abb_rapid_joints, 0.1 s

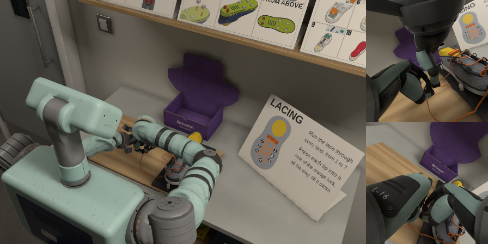R joints 74 8 -75 76 72 -92 124, 462 126 113, -16 20 -97, 97 -12 -19, 0, tips 15 31 90, 15 48 91, 6 36 62. L joints 14 34 -27 117 34 -66 71, 466 139 111, 23 -39 -89, -97 -2 -24, 0, tips 15 -33 90, 16 -44 92, 6 -38 53. Torso joints 359. Base. Camera -366 -492 1150, 66 37 -65, 49 -87 0
T_ROB_R: MoveAbsJ [74.1,8.4,-74.7,76.1,71.7,-91.5,123.9], vmax, fine, tool0;
T_ROB_R: g_MoveTo 0.0;
T_ROB_R: Set_thumb [14.9,31.4,90.4];
T_ROB_R: Set_index [15.3,48.0,91.5];
T_ROB_R: Set_middle [5.6,36.3,61.9];
T_ROB_L: MoveAbsJ [14.4,34.0,-27.3,117.2,34.4,-66.0,70.6], vmax, fine, tool0;
T_ROB_L: g_MoveTo 0.0;
T_ROB_L: Set_thumb [15.0,-33.2,90.3];
T_ROB_L: Set_index [16.3,-44.2,92.0];
T_ROB_L: Set_middle [5.8,-37.5,52.9];
Set_torso [358.6];
Set_base [0.0,0.0,0.0];

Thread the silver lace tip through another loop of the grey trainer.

T_ROB_R: Set_thumb [14.9,34.4,90.4];
T_ROB_R: Set_index [16.3,43.0,91.5];
T_ROB_R: Set_middle [5.5,36.4,62.1];
T_ROB_L: Set_thumb [16.3,-43.6,84.1];
T_ROB_L: Set_index [17.8,-34.5,85.3];
T_ROB_L: Set_middle [5.8,-37.0,53.1];
Set_base [0.0,-0.1,0.0];
